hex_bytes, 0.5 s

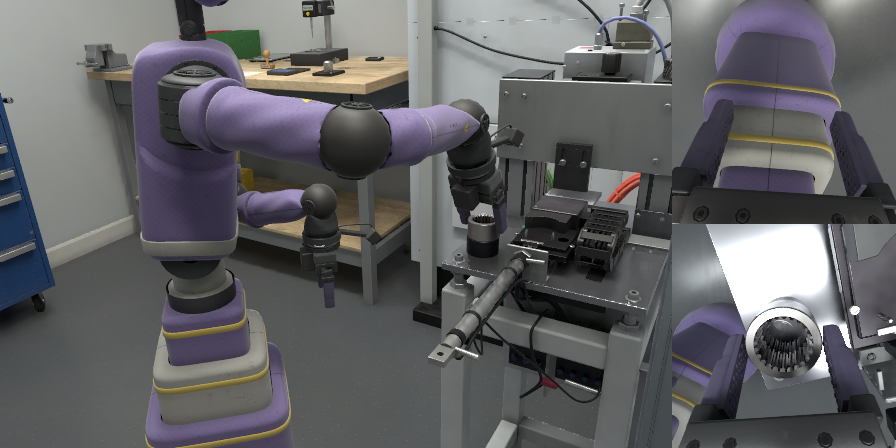R 207 354 830, 24 94 25, 72 0 -69, 52. L -53 527 944, 0 100 0, 18 0 -98, 68. Camera 1210, -2 38 92, 100 6 0

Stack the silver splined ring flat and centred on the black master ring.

804800722800800800184800800800800800800000
